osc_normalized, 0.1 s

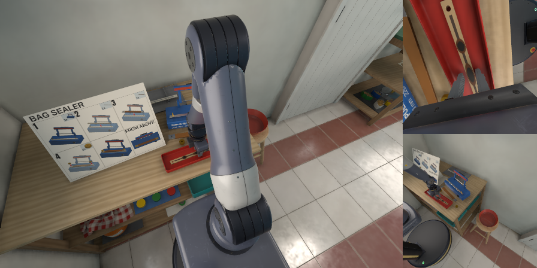R 395 -13 17, 1 0 -100, -100 -3 -1, 28. Base. Head -22 54. Camera 9 126 724, 54 -22 -81, -37 -93 0

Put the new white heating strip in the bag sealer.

[0.005, 0.002, 0.059, 0.000, 0.000, 0.000, 0.49, 0.000, 0.000, 0.000, 0.000, 0.000]
